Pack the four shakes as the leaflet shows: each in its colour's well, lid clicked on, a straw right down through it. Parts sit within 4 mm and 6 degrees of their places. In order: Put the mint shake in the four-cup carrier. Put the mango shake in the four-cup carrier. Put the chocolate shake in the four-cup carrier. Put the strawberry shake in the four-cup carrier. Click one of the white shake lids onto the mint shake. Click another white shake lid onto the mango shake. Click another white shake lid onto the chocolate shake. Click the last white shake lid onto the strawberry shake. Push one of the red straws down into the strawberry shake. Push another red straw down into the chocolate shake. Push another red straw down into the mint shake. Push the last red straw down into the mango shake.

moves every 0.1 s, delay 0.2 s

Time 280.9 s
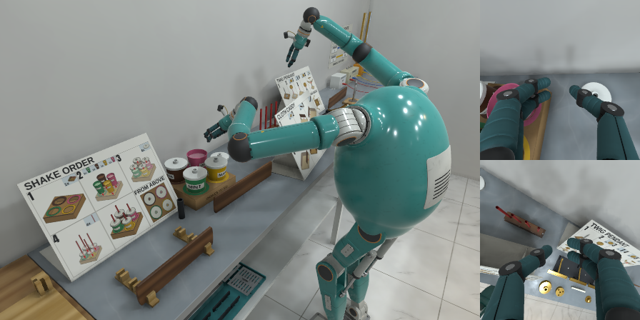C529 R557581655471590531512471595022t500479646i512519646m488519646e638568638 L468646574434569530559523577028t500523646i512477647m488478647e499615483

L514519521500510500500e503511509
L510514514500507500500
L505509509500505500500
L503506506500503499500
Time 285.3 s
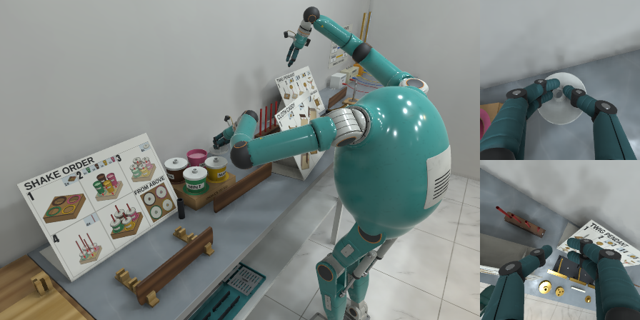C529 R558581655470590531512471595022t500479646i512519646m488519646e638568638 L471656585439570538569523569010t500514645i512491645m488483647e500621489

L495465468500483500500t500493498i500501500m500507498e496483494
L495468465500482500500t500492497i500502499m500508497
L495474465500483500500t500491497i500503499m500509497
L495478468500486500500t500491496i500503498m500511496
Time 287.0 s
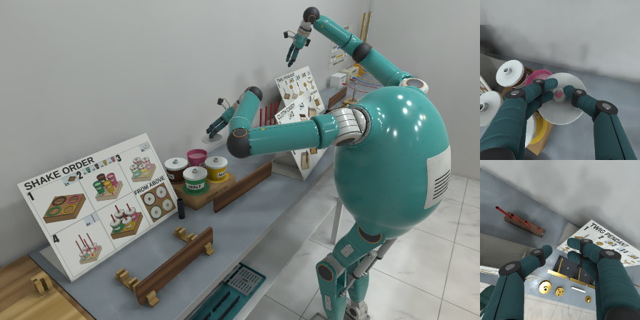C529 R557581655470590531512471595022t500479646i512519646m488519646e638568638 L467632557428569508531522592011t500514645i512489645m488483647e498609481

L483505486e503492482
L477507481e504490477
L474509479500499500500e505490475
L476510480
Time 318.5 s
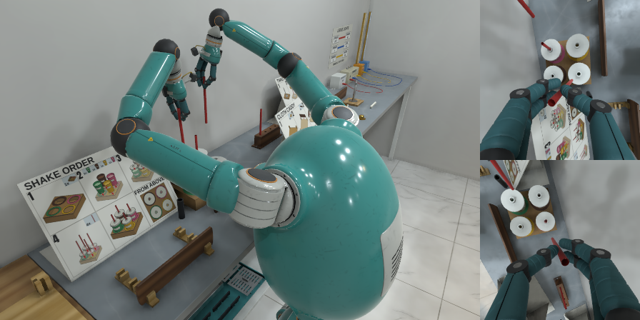C529 R462581554471596503436479574002t500489646i512507645m488511646e542564552 L447594506504593535565525428001t500509646i512493646m488489648e434577422

R486493484 L500499475500507501500
R481492477500499500500 L500499468500509502500
R477493472 L500498463500510502500
R474499470501499500500 L500498466500510502500e491498469
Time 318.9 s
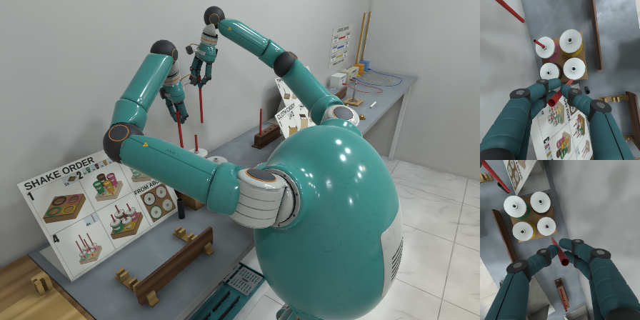C529 R456578548471596502436479574002t500489646i512507645m488511646e536561548 L447594496505593535557527422001t500509646i512493646m488489648e431579414

R474505470 L501499472500509501500e494492471
R475513472 L501500481499506501500e497494480
R476519473500499500500 L500499489499503501500
R477527475 L500499495
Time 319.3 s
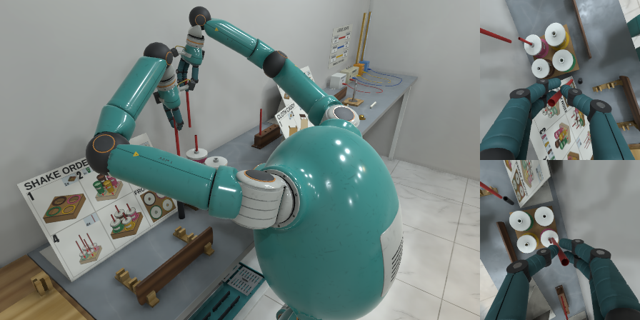C529 R445580535472596503435479573002t500489646i512507645m488510646e527561541 L448593484507594535546528416001t500509646i512493646m488489648e428577402

R479532476500499499500
R482530480
R486526484
R492522490
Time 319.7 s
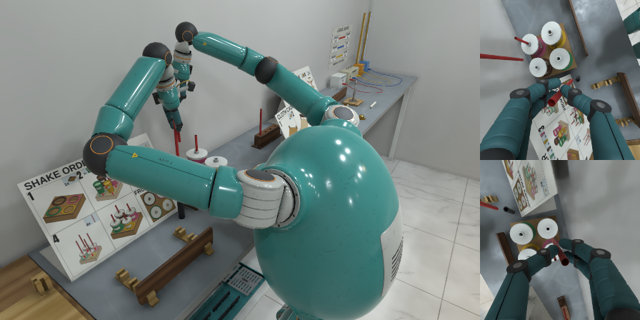C529 R436592524473596503434479572002t500489646i512507645m488510646e519566537 L448593483507594534545528415001t500509646i512493646m488489648e428577401

R496519495
R498513498
R499509499
R500505499
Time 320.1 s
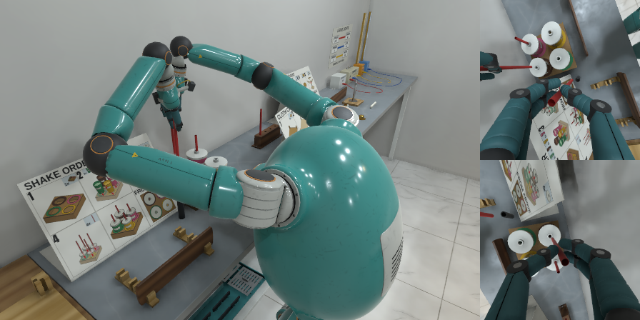C529 R434600521473596502434479572002t500489646i512507645m488510646e518570537 L448593483507594534545528415001t500509646i512493646m488489648e428577401

R500504500
hold
R500501501
hold
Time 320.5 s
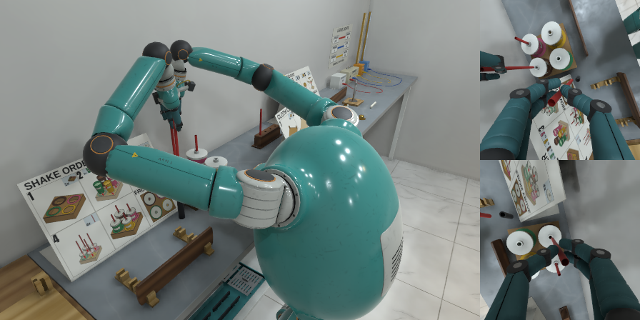C529 R434602521472596502434479572002t500489646i512507645m488510646e518571538 L448593483507594534545528415001t500509646i512493646m488489648e428577401

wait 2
R500502498
R500503497
R501504497
R501503497
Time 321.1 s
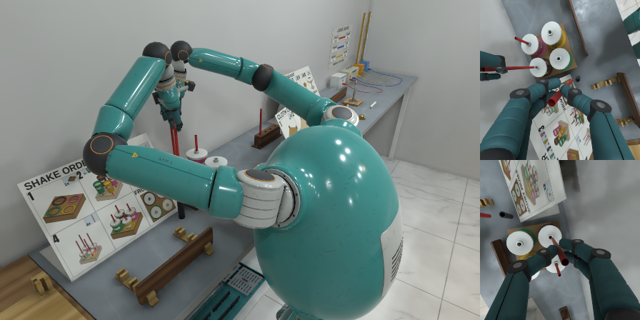C529 R434603521472596502434479572002t500489646i512507645m488510646e518571538 L448593483507594534545528415001t500509646i512493646m488489648e428577401

R501502498
R500501499
R500501499t500503499m500498500
hold
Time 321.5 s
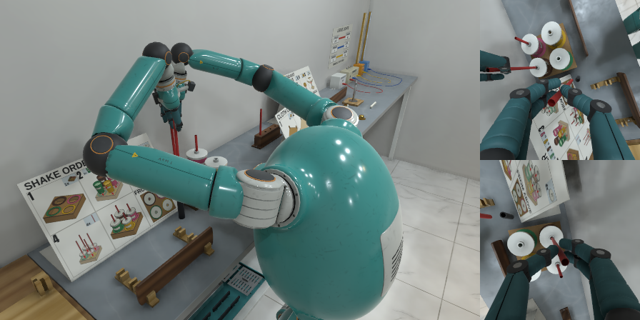C529 R434604520472596502434479572002t500489646i512507645m488510646e518572539 L448593483507594534545528415001t500509646i512493646m488489648e428577401

hold
hold
Rm500496498
hold
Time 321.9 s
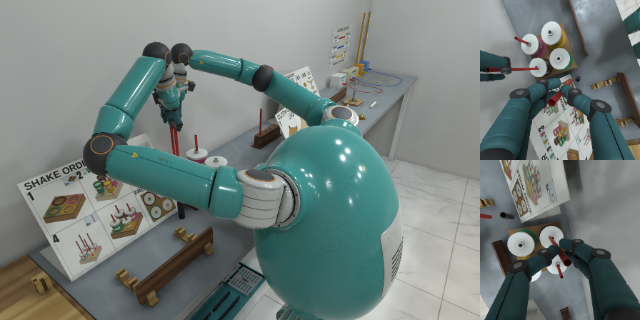C529 R434604519472596502434479572001t500490645i512507645m488511647e518572539 L448593483507594534545528415001t500509646i512493646m488489648e428577401

hold
R500500503
R499499505
R499498506
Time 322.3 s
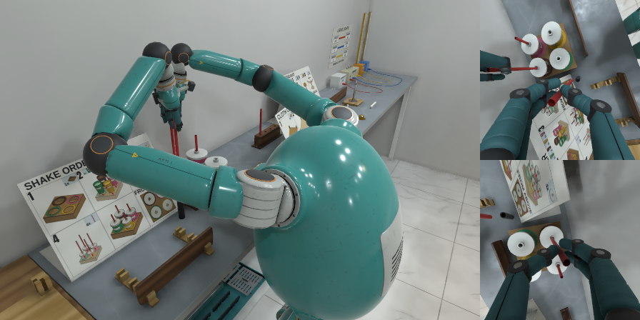C529 R434604520472596502434479572001t500490645i512507645m488511647e518572539 L448593483507594534545528415001t500509646i512493646m488489648e428577401

R499498505
R500499504501500500500
hold
R500499501
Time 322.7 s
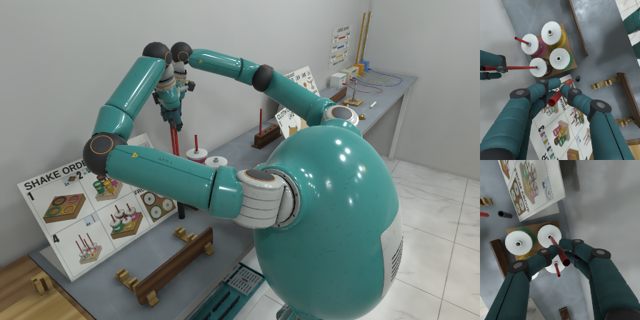C529 R434603522472596503434479572001t500490645i512507645m488511647e518572539 L448593483507594534545528415001t500509646i512493646m488489648e428577401

hold
hold
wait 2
R500501498
R500501497
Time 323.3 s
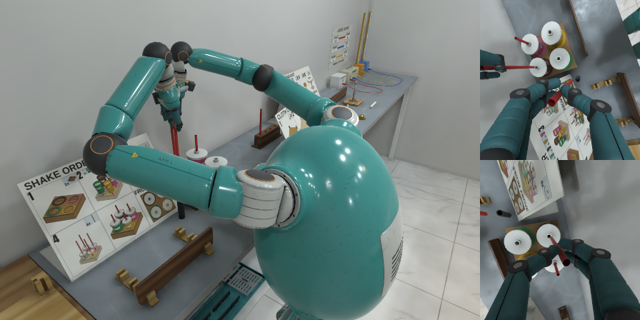C529 R434603522472596503434479572001t500490645i512507645m488511647e518571539 L448593483507594534545528415001t500509646i512493646m488489648e428577401

R501503496
R501505497
R500507498
R500507500
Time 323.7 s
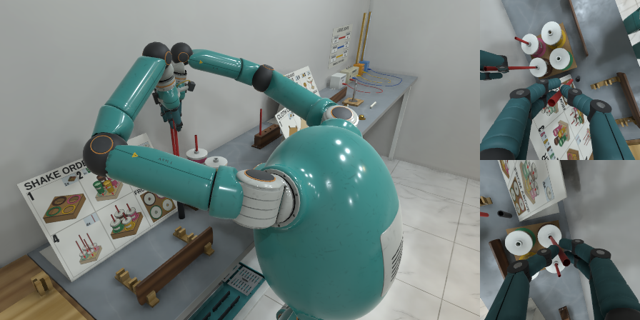C529 R434604521472596503434479572001t500490645i512507645m488511647e518572539 L448593483507594534545528415001t500509646i512493646m488489648e428577401

R500508500
R500508500
R500507500
R500505500
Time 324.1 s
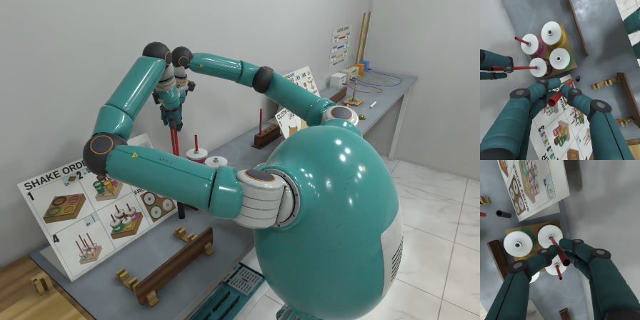C529 R434608521472596503434479572001t500490645i512507645m488511647e518574540 L448593483507594534545528415001t500509646i512493646m488489648e428577401

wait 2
R500500500
hold
R500501500
R500504501
R500509501
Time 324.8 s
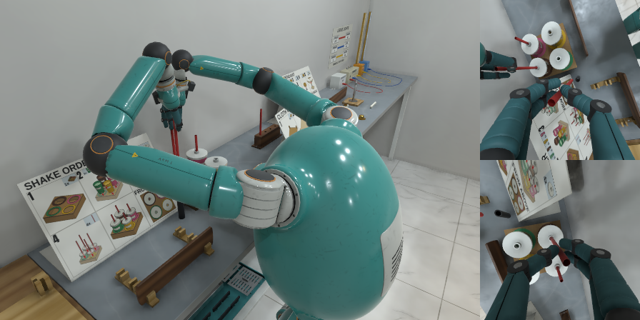C529 R434609521472596503434479572001t500490645i512507645m488511647e519575540 L448593483507594534545528415001t500509646i512493646m488489648e428577401

R500517501499500500500
R500524501
R500529501
R500531500
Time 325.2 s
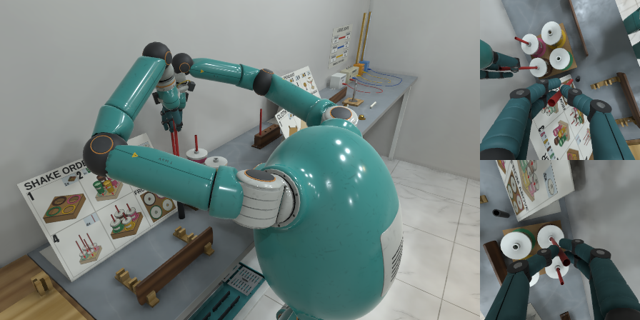C529 R434614521472596502434479572001t500490645i512507645m488511647e519578542 L448593483507594534545528415001t500509646i512493646m488489648e428577401

R500530500
R500528500
R500521500
R500516500
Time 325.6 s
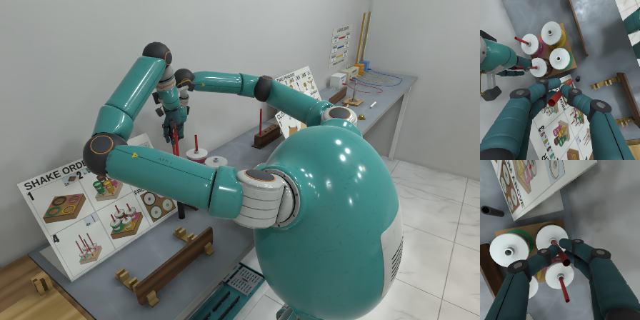C529 R434627521472596502434479572001t500490645i512507645m488511647e520585544 L448593483507594534545528415001t500509646i512493646m488489648e428577401

R500512500
R500511500
R500508500
R500507500t500502499m500498499
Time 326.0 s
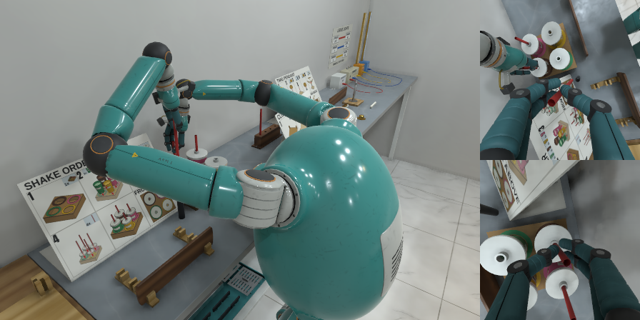C529 R434634521472596502434479572001t500490645i512507645m488511647e520588545 L448593483507594534545528415001t500509646i512493646m488489648e428577401

R500505500500500499500t500501500m500499500
R500503500t500499500i500501500m500501500
Rt500497500i500503500m500502500
Rt500496500i500504500m500503500
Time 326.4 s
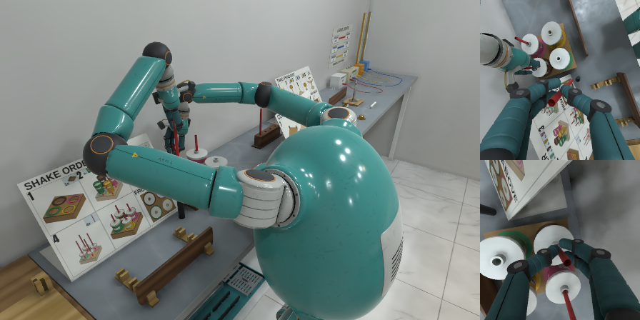C529 R434636521473596502434480572002t500490646i512507645m488512647e520589545 L448593483507594534545528415001t500509646i512493646m488489648e428577401

Rt500495500i500505500m500504500
Rt500492500i500509501m500506500
Ri500508501
Ri500506501
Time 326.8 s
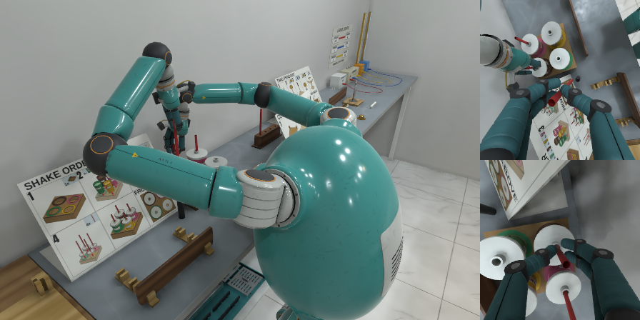C529 R434637521473596502434480572010t500485646i512511645m488515647e520589545 L448593483507594534545528415001t500509646i512493646m488489648e428577401

hold
hold
R500493500
R500485500i500501500 L500500501
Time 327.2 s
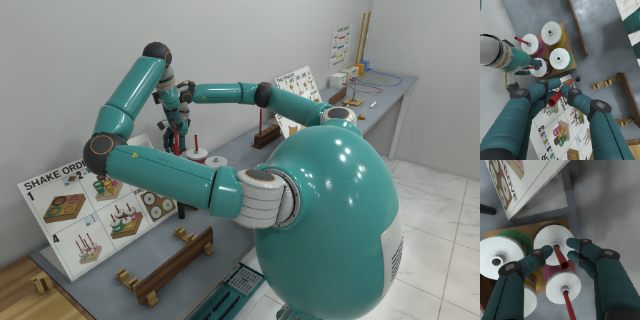C529 R434637521473596502434480572021t500480645i512518646m488519647e520589545 L448593483507594534545528415001t500509646i512493646m488489648e428577401

R500474500 L502500503500501500500
R501467500 L503501507500502500500
R504466504500501500500 L506502515500502500500
R508472509500502500500 L509504522500503500500
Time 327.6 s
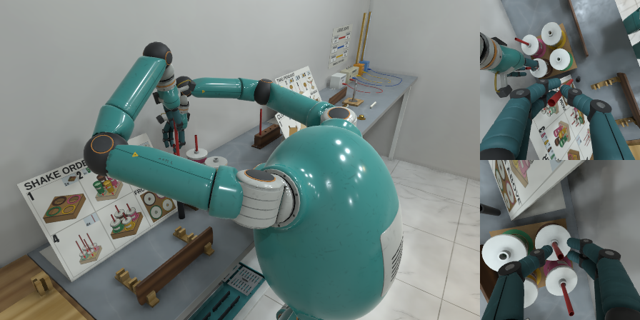C529 R434627521473596502434480572022t500480645i512519646m488519647e520584544 L449593484507594534544528414001t500509646i512493646m488489648e428577403

R516481518500507500500 L512505530501505500500
R525488527500512500500 L514505534501505500500
R531493534500515500500 L514505532500504500500
R534494537500516500500 L512506527500504500500
